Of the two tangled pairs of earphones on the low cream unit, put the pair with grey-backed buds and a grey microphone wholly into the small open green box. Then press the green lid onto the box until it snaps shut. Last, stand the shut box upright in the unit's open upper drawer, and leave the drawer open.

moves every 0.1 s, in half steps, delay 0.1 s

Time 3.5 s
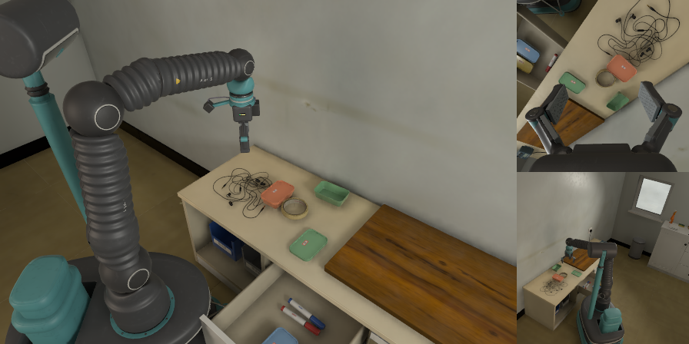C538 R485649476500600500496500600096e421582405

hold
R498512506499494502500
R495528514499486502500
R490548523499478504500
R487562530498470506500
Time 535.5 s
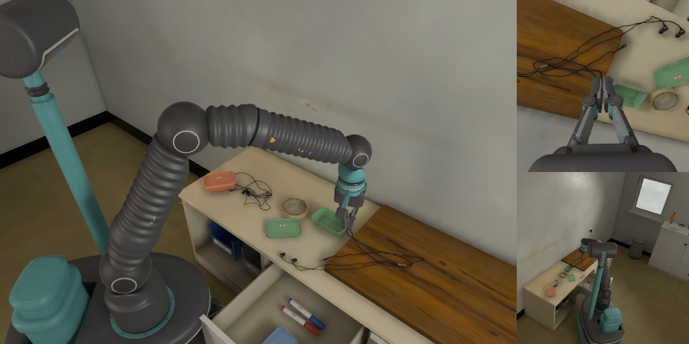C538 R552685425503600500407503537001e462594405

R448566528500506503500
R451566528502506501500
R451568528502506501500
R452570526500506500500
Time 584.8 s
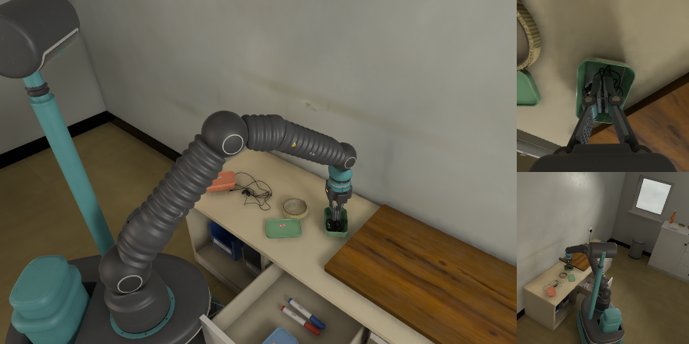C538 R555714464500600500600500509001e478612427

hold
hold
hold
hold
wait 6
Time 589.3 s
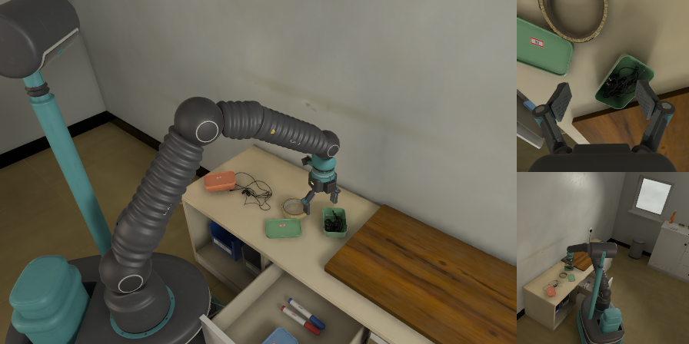C538 R541703462500600500587500550089e465600422

R462508494502462501500
R464508495502462501500
R462508494500462500500
R462506494500462500500
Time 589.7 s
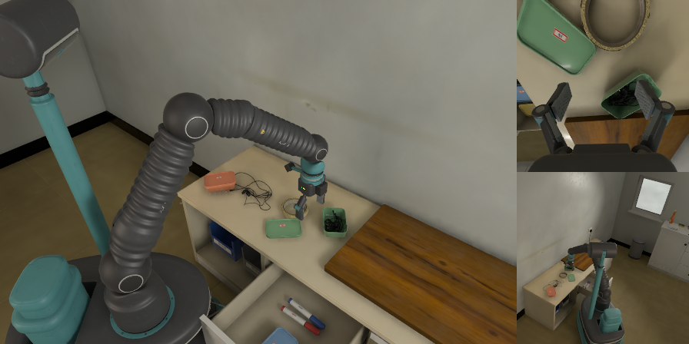C538 R533705461500600501570500572089e460597421

R462508494499464502500
R464506495500464500500
R461508495500462500500
R462506494500462500500
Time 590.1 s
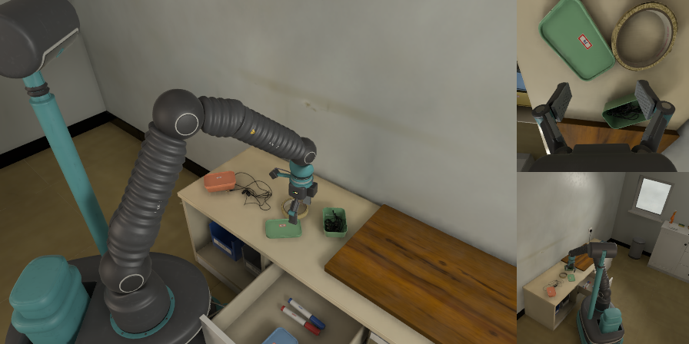C538 R525706460500600500548500588089e456594420

R462508494500462500500
R462508494499462502500
R462508494499464502500
R465508493500466500500
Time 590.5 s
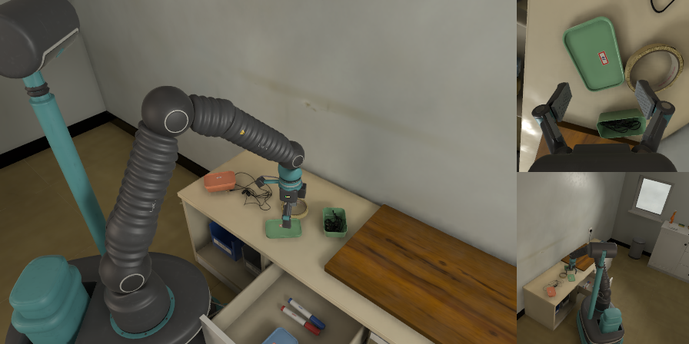C538 R517708459500600500521500598089e451591418

R471504495500472500500
R480502497500480500500
R488502499500488500500
hold
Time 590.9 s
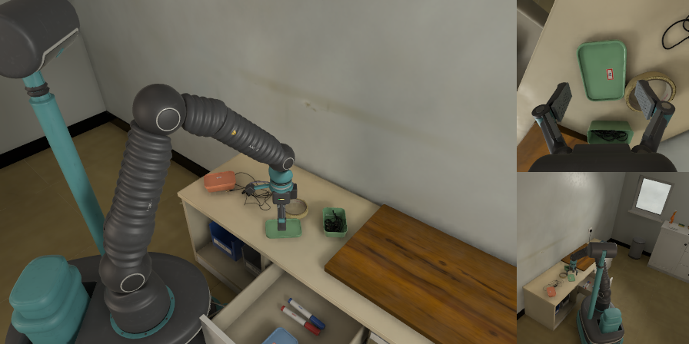C538 R510709458500600500500500600089e447590417

hold
hold
R500518500
R500536500500498500500
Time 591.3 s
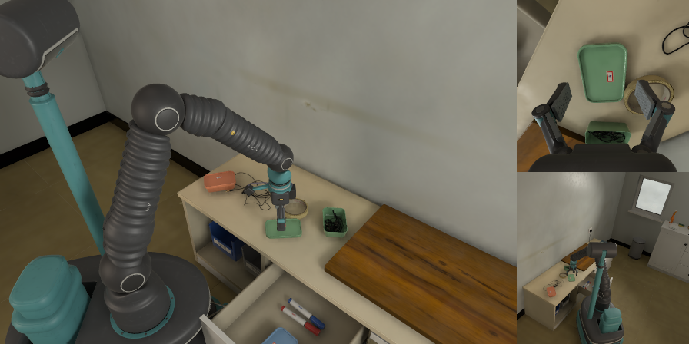C538 R510709458501600500498500600089e447590417

R500542500
R500534500
R502530501
R502528501
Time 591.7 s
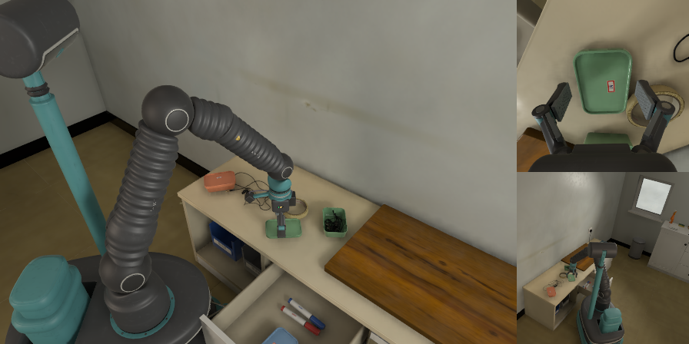C538 R510718458500600500497500600089e451592420

R500516500
R498506499
hold
R500500500500500500483
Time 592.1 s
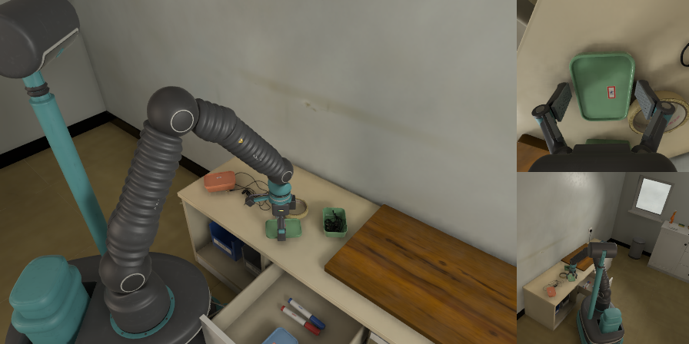C538 R510721458500600500497500600089e453593421

hold
hold
hold
hold
hold
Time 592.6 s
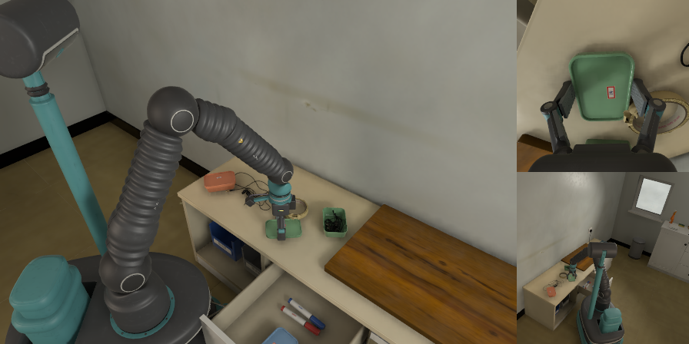C538 R510721458500600500497500600077e453593421

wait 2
R500474500
R500450500
R503434500
R508438499499498502500
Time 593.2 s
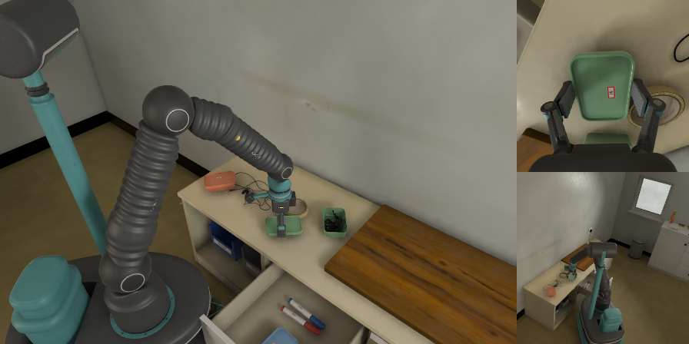C538 R510715458501600500497500600077e450592419

R516454499499488502500
R522476501500476500500
R528492499500468500500
R536498500500464500500
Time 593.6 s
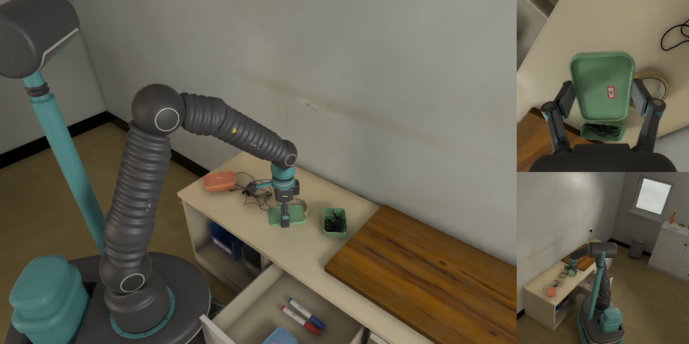C538 R513706458500600500488500599077e447590417

R538500499500462500500
R538500499500462500500
R538500499500462500500
R538500499500462500500
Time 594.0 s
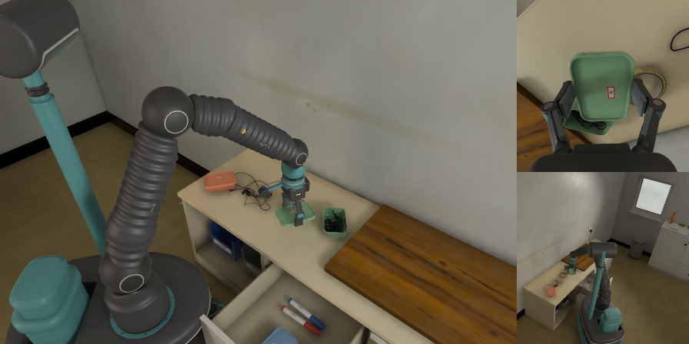C538 R521705458500600500462500593077e452592418

R538498499501464498500
R538500499501464498500
R538500499500462500500
R538502499500462500500
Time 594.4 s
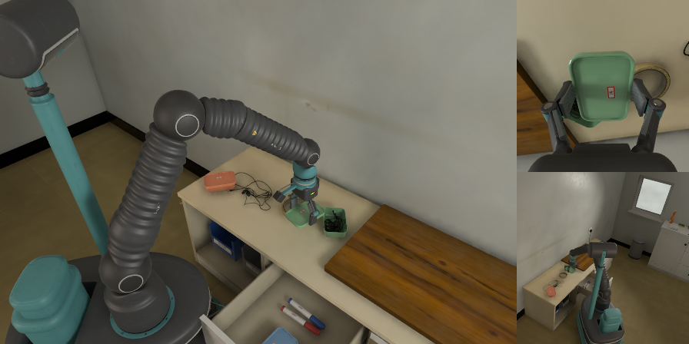C538 R529705457500600500439500579077e457595419

R538500499500464500500
R537500501501464498500
R537500501500462497500
R538500499498462499500
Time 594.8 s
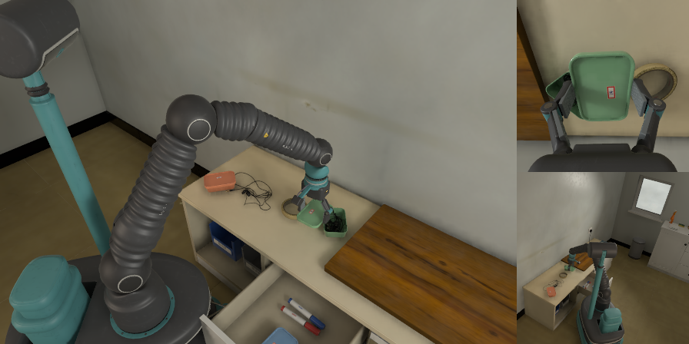C538 R537706457500600500419500559077e463598420

R538500499500462500500
R538500499500462500500
R538500499500462500500
R538500499500464500500
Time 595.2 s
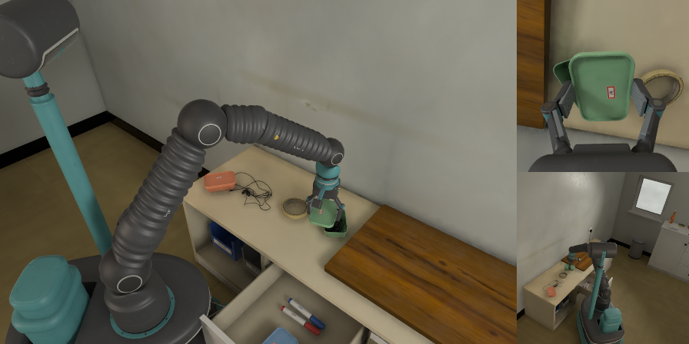C538 R545706457500600500406500534077e468602421

R534500498501468498500
R528502499501472498500
R517512501500482500500
R510520500500492500500
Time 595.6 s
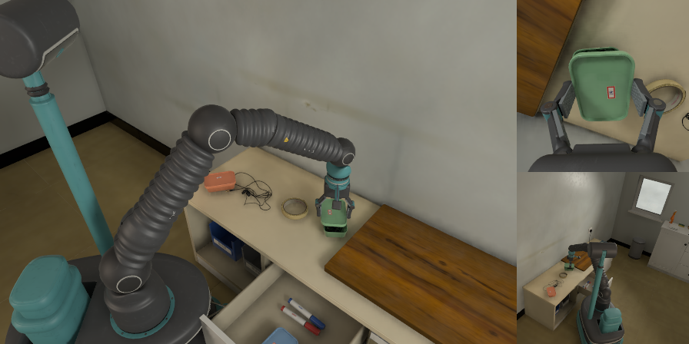C538 R552706457500600500401500511077e473605421

hold
R500504500
hold
hold
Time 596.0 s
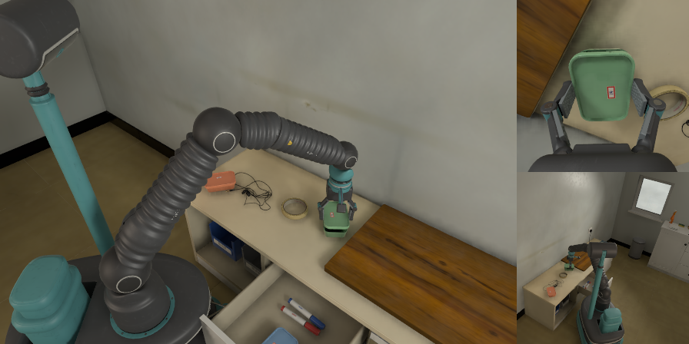C538 R553708457500600500400500507077e475607422

R500508500
R500516500500502500500
R498520499
R500516500
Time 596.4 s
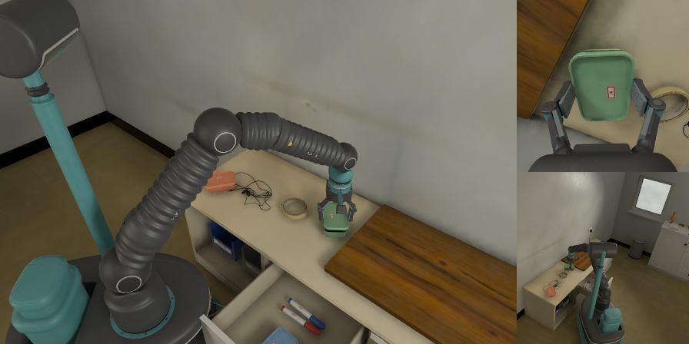C538 R553710457500600500400500508077e475607422

R500516500
R500516500
hold
hold
